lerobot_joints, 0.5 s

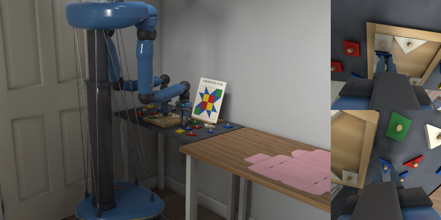R joints -2 -7 107 0 -99 -27, 389 -203 46, 0 0 -100, 50 -87 0, 26. L joints -29 5 95 0 -99 26, 418 30 53, 0 0 -100, -6 -100 0, 11. Torso joints 696. Base. Camera -1365 -2098 810, 62 74 -26, 77 -64 0
{"right_j1.pos": -2.4, "right_j2.pos": -7.4, "right_j3.pos": 106.5, "right_j4.pos": -0.1, "right_j5.pos": -99.2, "right_j6.pos": -27.4, "right_grip.pos": 27, "left_j1.pos": -28.8, "left_j2.pos": 4.7, "left_j3.pos": 94.6, "left_j4.pos": -0.1, "left_j5.pos": -99.4, "left_j6.pos": 25.6, "left_grip.pos": 11, "t1.pos": 696.1, "forward.pos": 0.0, "left.pos": 0.0, "turn_left.pos": 0.0}

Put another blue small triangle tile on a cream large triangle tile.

{"right_j1.pos": -2.4, "right_j2.pos": -7.5, "right_j3.pos": 105.4, "right_j4.pos": -0.1, "right_j5.pos": -98.1, "right_j6.pos": -27.4, "right_grip.pos": 27, "left_j1.pos": -28.7, "left_j2.pos": 4.6, "left_j3.pos": 93.5, "left_j4.pos": 0.0, "left_j5.pos": -98.0, "left_j6.pos": 25.5, "left_grip.pos": 0, "t1.pos": 696.1, "forward.pos": 0.0, "left.pos": 0.1, "turn_left.pos": 0.0}
